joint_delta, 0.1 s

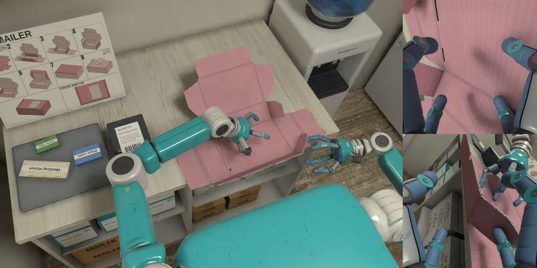R joints -18 49 12 116 132 -71 7, 301 -303 907, 23 97 -12, 97 -23 4, 91, tips 0 -53 123, 53 0 124, 0 51 123, -53 0 124. L joints 79 17 -69 83 84 -50 34, 439 -159 900, 3 -68 -73, -72 50 -48, 92, tips 0 53 123, 53 0 123, 0 -52 123, -54 0 123. Torso joints 391. Base. Camera -70 240 1901, 48 -20 -85, -35 -94 2

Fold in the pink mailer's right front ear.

R531497467520474538528502i500500500m500502500r500500500 L495500494505492504503516t500516497i500500500m500500500r499500500 B500500500
